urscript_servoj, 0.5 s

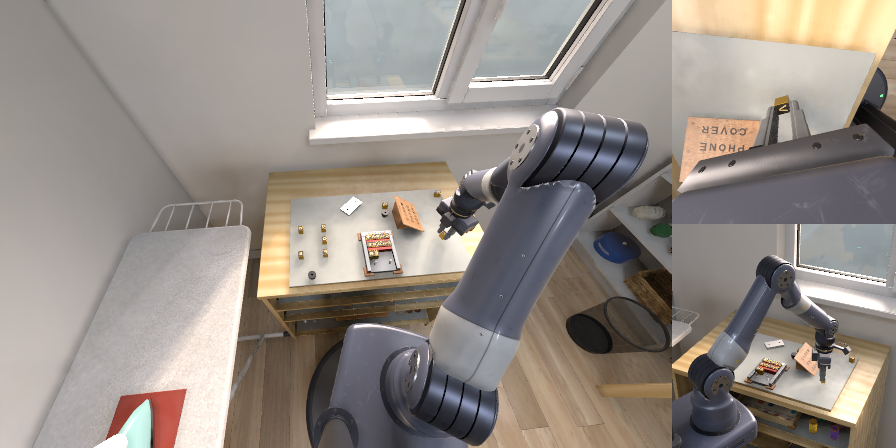R joints 9 46 88 0 46 39, 519 -67 59, 0 1 -100, -74 -67 0, 19. Torso joints 509. Base. Head 15 55. Camera 12 171 724, 55 15 -82, 26 -97 0
servoj([0.1488, 0.8076, 1.5295, 0.0081, 0.8064, 0.6775])
rq_move(210)
set_torso([0.509])
set_base([0.000, 0.000, 0.0000])
set_head([0.2601, 0.9585])

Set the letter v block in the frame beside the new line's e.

servoj([0.0078, 0.6755, 1.6952, 0.0014, 0.7725, -0.1413])
rq_move(231)
set_base([0.000, 0.000, 0.0003])
